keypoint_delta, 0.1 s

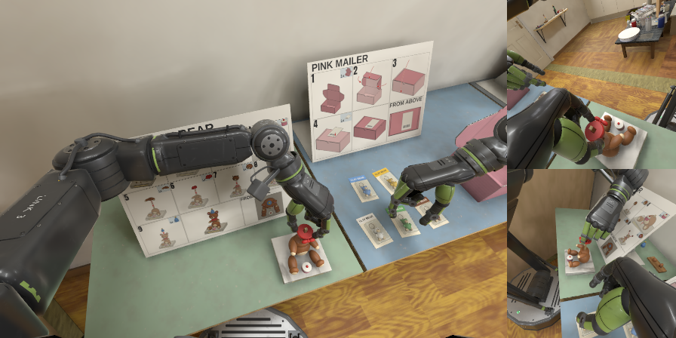R 322 463 223, -11 91 -41, -97 0 26, 28, tips 15 17 125, 15 77 125, 7 43 74, -10 41 66, -21 39 59. L 111 499 206, -3 97 -23, -93 5 36, 17, tips 15 -24 124, 15 -68 125, 6 -45 63, -10 -43 56, -22 -42 51. Base. Head 0 53. Camera 627, 0 80 60, 100 0 0

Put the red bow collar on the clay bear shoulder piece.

R500500500504500499495500501t500500500i500501500m500500500r500500500l500500500 L500517500514499495486501506t501486497i501512497m500500500r500500500l501501501 B500500500
